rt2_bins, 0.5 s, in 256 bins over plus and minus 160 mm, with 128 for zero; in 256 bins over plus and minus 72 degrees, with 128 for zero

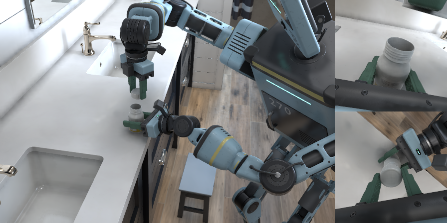R 524 -306 147, 0 0 -100, -12 99 0, 43. L 545 -320 38, 48 -85 -20, -87 -49 0, 49. Camera 1014 542 748, -48 -67 -57, -82 57 2

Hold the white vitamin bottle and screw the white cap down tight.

0 134 129 116 128 128 128 179 128 128 128 128 128 128 165
